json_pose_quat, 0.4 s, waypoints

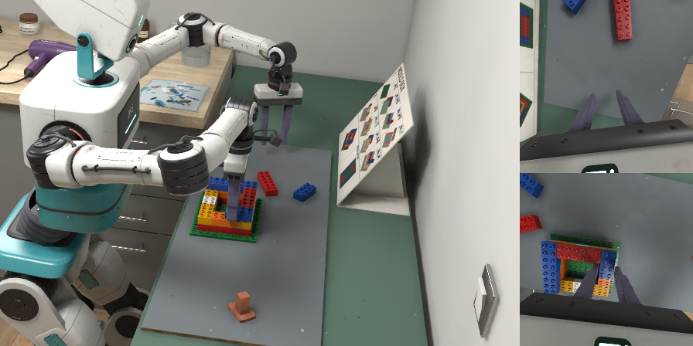R 407 -50 74, 0 0 -100, 1 -100 0, 38. L 475 364 61, 0 0 -100, -94 -34 0, 48. Base. Camera 517 -1508 1024, -3 87 -50, 99 9 9
{"right": {"position": [0.407, -0.050, 0.074], "rotation": [0.002, 1.000, 0.003, 0.002], "gripper": 0.038}, "left": {"position": [0.475, 0.364, 0.061], "rotation": [0.002, -0.819, 0.574, -0.001], "gripper": 0.048}, "base": [0.000, 0.000, 0.000]}

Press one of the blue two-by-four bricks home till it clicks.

{"right": {"position": [0.408, -0.052, 0.091], "rotation": [0.001, 1.000, 0.002, 0.002]}}
